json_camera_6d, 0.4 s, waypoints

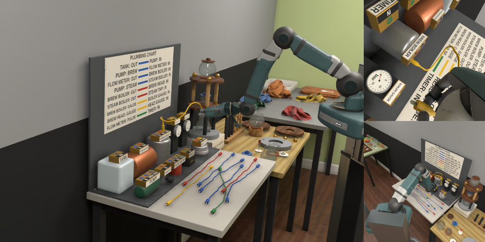R 95 -43 2132, -56 -6 83, -83 12 -55, 0, tips 17 37 105, 18 58 108, 6 45 63. Base. Camera 777, 6 -96 -27
{"arm": {"position": [0.095, -0.043, 2.132], "rotation": [0.066, 0.992, 0.112, -0.825, 0.118, -0.552], "gripper": 0.000, "thumb": [0.017, 0.037, 0.105], "index": [0.018, 0.058, 0.108], "middle": [0.006, 0.045, 0.063]}, "base": [0.000, 0.000, 0.000]}

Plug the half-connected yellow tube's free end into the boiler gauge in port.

{"arm": {"position": [0.017, -0.054, 2.162], "rotation": [0.063, 0.989, 0.130, -0.827, 0.125, -0.549], "gripper": 0.000, "thumb": [0.020, 0.055, 0.095], "index": [0.022, 0.039, 0.095], "middle": [0.007, 0.045, 0.063]}, "base": [0.000, 0.000, 0.000]}
